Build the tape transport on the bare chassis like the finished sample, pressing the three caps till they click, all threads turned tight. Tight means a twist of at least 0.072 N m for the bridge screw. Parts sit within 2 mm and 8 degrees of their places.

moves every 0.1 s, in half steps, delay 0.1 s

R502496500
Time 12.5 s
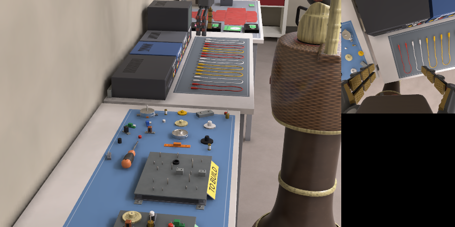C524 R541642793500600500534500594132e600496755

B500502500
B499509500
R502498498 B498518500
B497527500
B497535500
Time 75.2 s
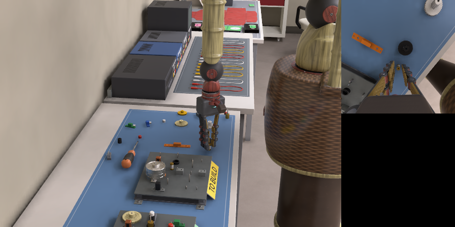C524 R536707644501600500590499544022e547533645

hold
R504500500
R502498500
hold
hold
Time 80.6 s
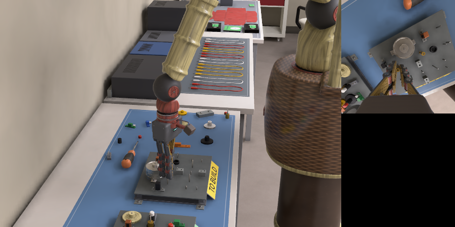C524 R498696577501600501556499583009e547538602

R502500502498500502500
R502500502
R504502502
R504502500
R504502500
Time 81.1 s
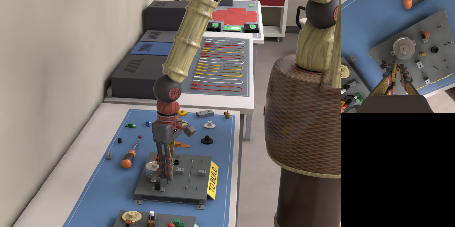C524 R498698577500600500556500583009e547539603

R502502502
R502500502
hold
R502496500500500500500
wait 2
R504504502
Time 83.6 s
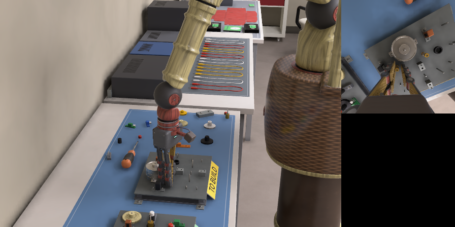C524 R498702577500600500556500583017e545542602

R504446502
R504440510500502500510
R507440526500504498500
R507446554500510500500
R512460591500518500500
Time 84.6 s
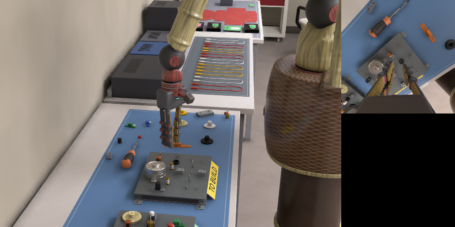C524 R502684611500600499574500567027e551523623

R516498625502526500500
R516496627502526500500
R514496627502524500500
R514498627502524500500
R514498627502526500500
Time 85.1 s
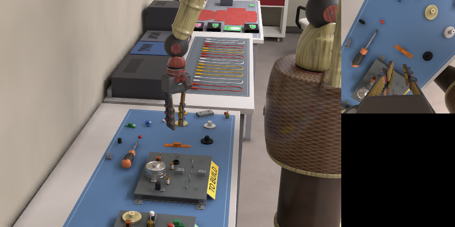C524 R505684644500600499587501549027e551521643

R516498627502526498500
R516498627502526498500
R516500627504526500500
R516502627504526500500
R514514621502524500500
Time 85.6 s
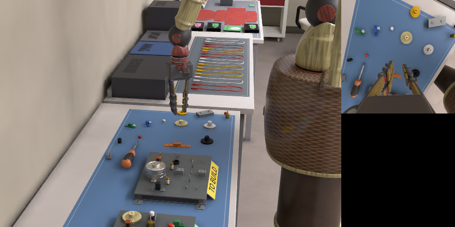C524 R509685677500600499596500526027e553521663

R513534611502522500500
R510552587502516500500
R505560554502510500500
R503556526504506500500
R502542508
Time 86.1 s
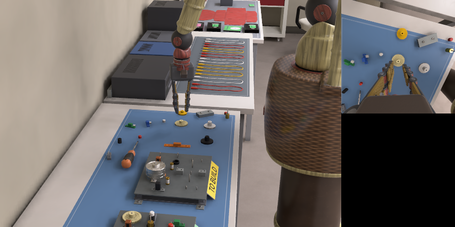C524 R511696699501600499599500511027e552530680

R502524502
R500510500
hold
R502500500
hold
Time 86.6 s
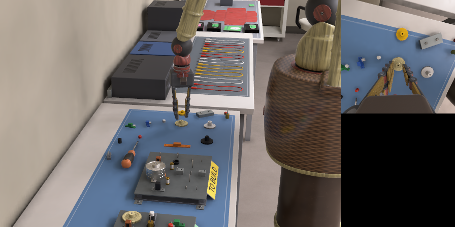C524 R511701700500600500599500511027e549536682

hold
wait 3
R502498498
hold
hold
hold
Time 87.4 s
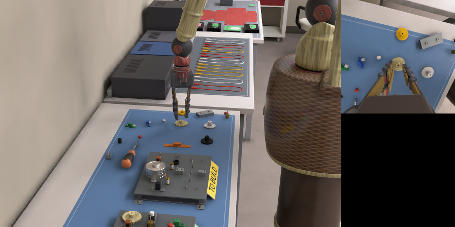C524 R511702700500600500599500511027e549536682

R502510498498500500500
R502522498
R502524498
R502518500
R502508500
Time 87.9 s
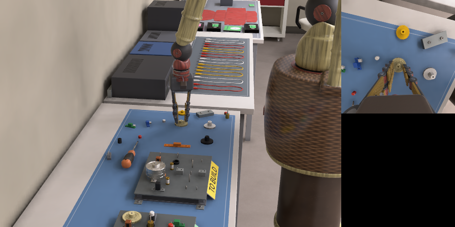C524 R511706699501600499599499511027e547540682

hold
hold
R504498500500500502481
hold
hold
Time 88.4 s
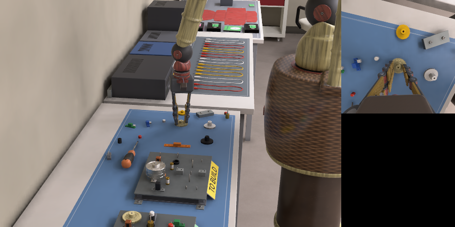C524 R511707699500600499599500511027e547541683

hold
hold
R502496500
hold
hold
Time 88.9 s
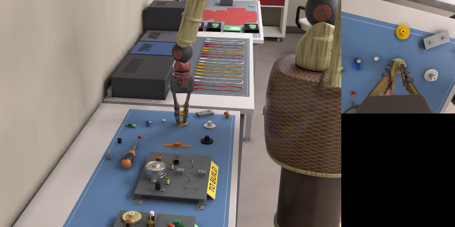C524 R511707699500600499599500511014e547541683

hold
hold
R502476498
R500452494500498500500
R495426476500494500500
R490416449500490498500
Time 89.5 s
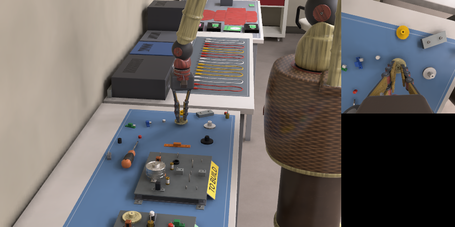C524 R511703699499600500599501511014e549537682

R480428417500482498500
R473452391500476498500
R470478376498472500500
R468490374498472500500
R472498375498472500500
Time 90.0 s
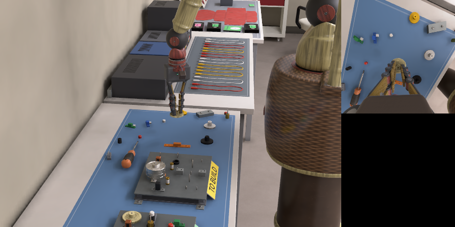C524 R506688677500600501596500528014e550525665

R472498375498472500500
R472498375498472502500
R470496374498472502500
R474500379498474500500
R476504385498474500500
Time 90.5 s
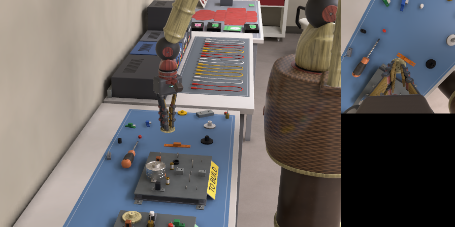C524 R497688644500600501586499551014e546526643

R477512403498478502500
R484516425498484502500
R492520456496490500500
R497522480
R500516496
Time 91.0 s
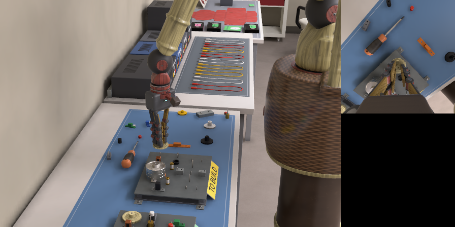C524 R492692621501600501576499565014e543531630

R502510500500500502500
hold
R504500500
hold
hold
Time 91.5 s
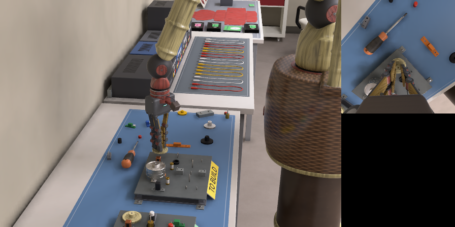C524 R491695620500600500575500566014e542534629

hold
hold
R502496502
hold
R502496502
hold
R502496502
hold
hold
R504496502
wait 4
R504498500
R504500500
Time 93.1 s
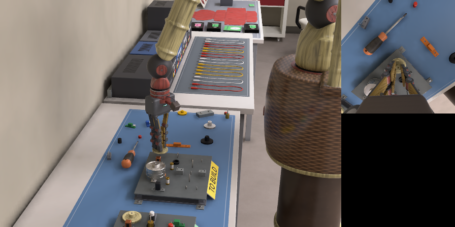C524 R491695620500600500575500566014e542534629

R504502500
hold
R504500502
R504502502
R502504502
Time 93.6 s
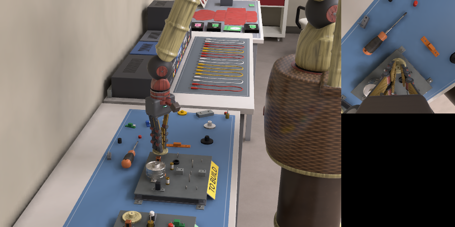C524 R492696620500600500575500566014e541534629

R502502500
R502504500
hold
hold
hold
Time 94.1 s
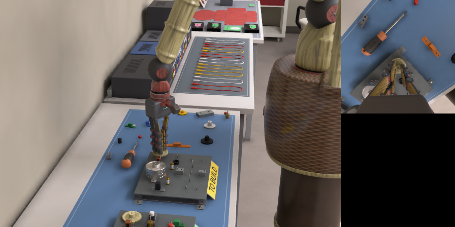C524 R492697620500600500575500566014e541536629

hold
hold
R504506502
R504514502
R504516500
R504510500
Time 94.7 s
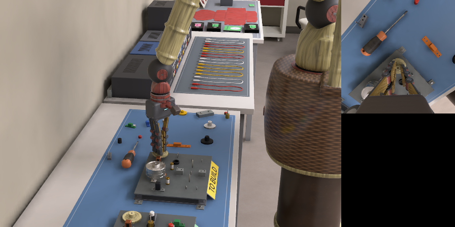C524 R492699620500600500575500566013e540537629

R504506500
R504504500
hold
hold
hold
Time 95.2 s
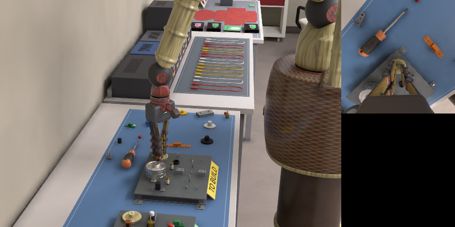C524 R491701620500600500575500566013e539539629

R504498500498500500510
R504498500498500500508
R504498500500500500500
hold
hold
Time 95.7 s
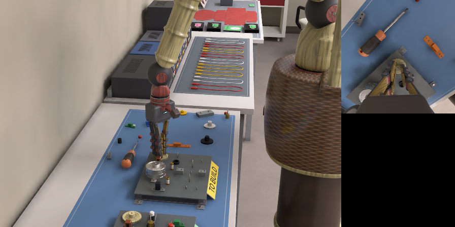C524 R492702620500600500575500566017e539539629

R502496502
R502486502
R502470502
R508456508500502500506
R519448523500506500500
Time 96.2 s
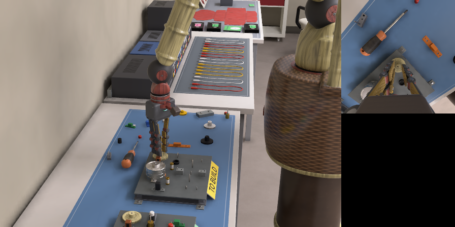C524 R492698620500600500575500566021e540537629

R534452546500512500500
R554464575500522500500
R569480595500528498500
R575490602500528498500
R573494602500528500500
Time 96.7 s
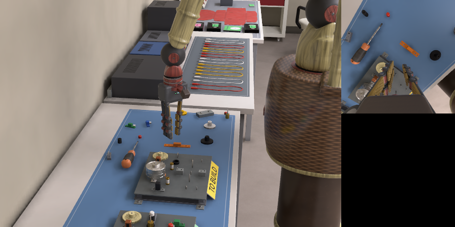C524 R504689637500600500586500552027e547526638

R575498602500530500500
R575498602502530500500
R575498602502530498500
R575498602502530498500
R575500602502530498500
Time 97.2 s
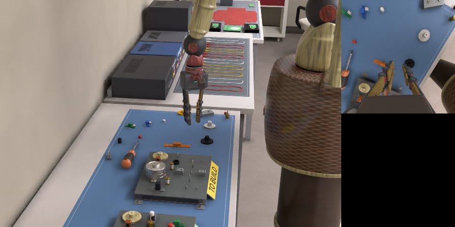C524 R523689664500600499596500527027e555521656

R575498604502528500500
R575498604502528500500
R575498604502530498500
R575498602502530498500
R573500600502528498500
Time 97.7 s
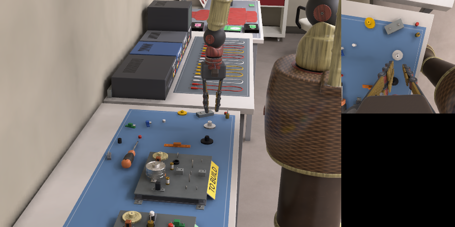C524 R542689690500600499600500500027e565519676

R571504596502528498500
R562508585502524498500
R551514571502520500500
R536520550502514500500
R521522527502508498500
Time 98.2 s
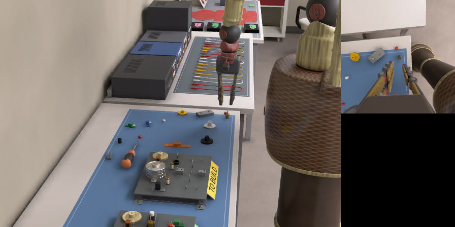C524 R558692712500600499598500478027e576521694

R508516510
R502510502
hold
R502500498
hold
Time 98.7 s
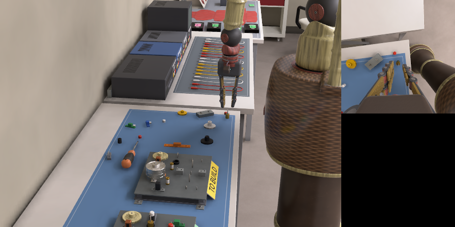C524 R560696714501600500597499476027e576525698

R502498498
hold
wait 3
R502498496
R502498494
hold
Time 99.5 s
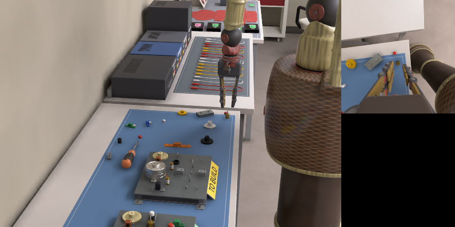C524 R560696714501600500597499476027e576525698

hold
hold
R500514498500502502500
R500530496
R502540496
R500538498
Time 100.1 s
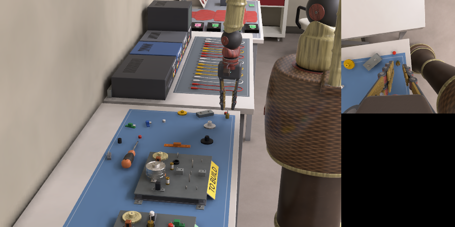C524 R560699714500600500597500476027e574528699

R500530498
R502520498
R502508498
hold
hold
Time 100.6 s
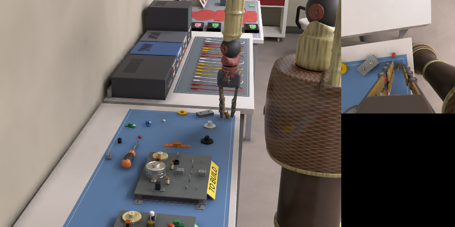C524 R560707714500600500597500476027e572535702

R502496498500500500481
hold
hold
hold
hold
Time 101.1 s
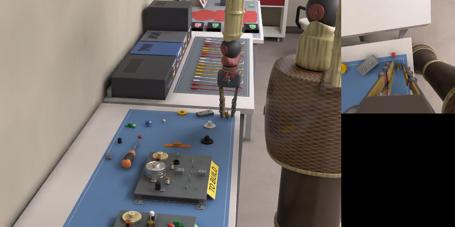C524 R560707714500600500597500476025e572535702

hold
hold
hold
hold
hold
R500478498
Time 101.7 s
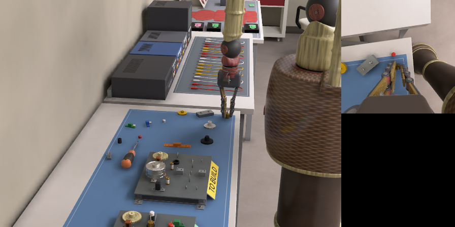C524 R560707714500600500597500476014e572535702

R498456494500498500500
R489430475500494500500
R478418453500488500500
R462430424500478500500
R451454400498472500500
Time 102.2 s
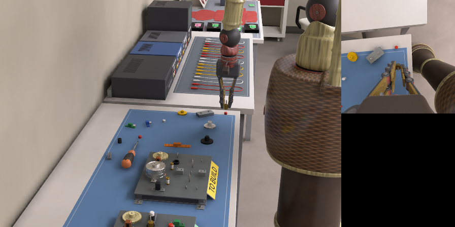C524 R556692707500600500598500482014e574523694

R443478389498468500500
R439490387498468500500
R441498385498468500500
R443498385498466502500
R443498385498466502500
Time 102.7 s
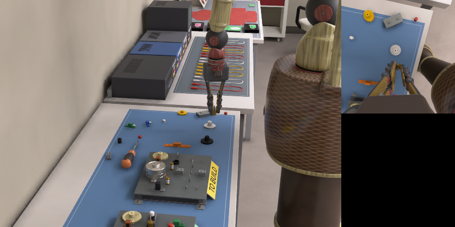C524 R541689679501600501599499510014e564518672

R443496385498468502500
R443498387498468500500
R443498387498468500500
R443498387498468500500
R443498387496468502500
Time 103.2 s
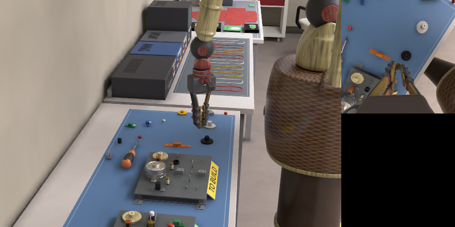C524 R526689649501600501592499539014e556519649

R445498387496466502500
R443498387498466502500
R445502391498468500500
R451510398498472500500
R458520416498476502500
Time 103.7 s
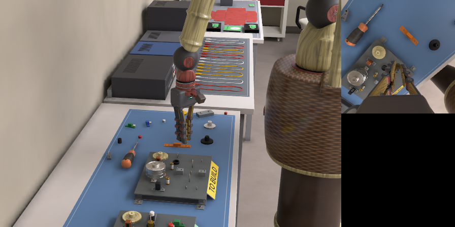C524 R511689621501600501577499564014e551523630

R471528439498482502500
R484528465496488500500
R493522486
R500514496
R502508500500500502500
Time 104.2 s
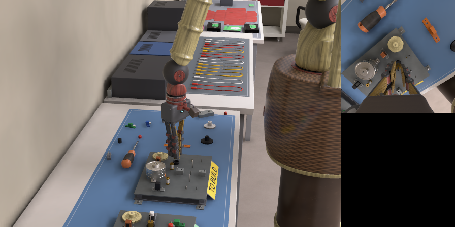C524 R505696609501600500569499572014e546531621

hold
R502500500
hold
hold
hold
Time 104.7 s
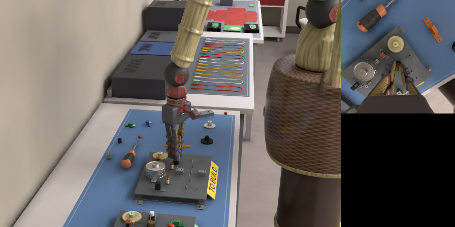C524 R505698609500600500569500572014e546532621

hold
hold
hold
R504496502
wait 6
R504498502
hold
R502500502
R502500502
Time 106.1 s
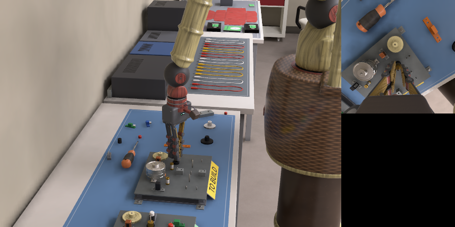C524 R505698609500600500569500572014e546532621

R502502502
hold
R502502500
R502502500
R504502502
